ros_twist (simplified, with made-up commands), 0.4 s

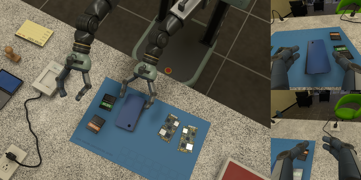R 902 -83 166, 83 22 -51, 23 -97 -3, 36, tips 0 -27 146, 12 25 146, -12 26 146. L 767 95 59, 86 11 -50, 5 -99 -13, 90, tips 0 54 146, 12 -53 147, -12 -53 147. Camera 1165 290 1117, -37 -18 -91, -50 87 3

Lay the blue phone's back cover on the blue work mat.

right_twist: {linear: {x: 0.000, y: 0.000, z: 0.000}, angular: {x: 0.00, y: 0.00, z: 0.00}}
right_gripper: {position: 0.036}
right_thumb: {thumb_x: 0.000, thumb_y: 0.000, thumb_z: 0.000}
right_index: {index_x: 0.000, index_y: 0.000, index_z: 0.000}
right_middle: {middle_x: 0.000, middle_y: 0.000, middle_z: 0.000}
left_twist: {linear: {x: 0.001, y: -0.001, z: -0.038}, angular: {x: -0.01, y: 0.01, z: -0.01}}
left_gripper: {position: 0.090}
left_thumb: {thumb_x: 0.000, thumb_y: 0.000, thumb_z: 0.000}
left_index: {index_x: 0.000, index_y: 0.000, index_z: 0.000}
left_middle: {middle_x: 0.000, middle_y: 0.000, middle_z: 0.000}
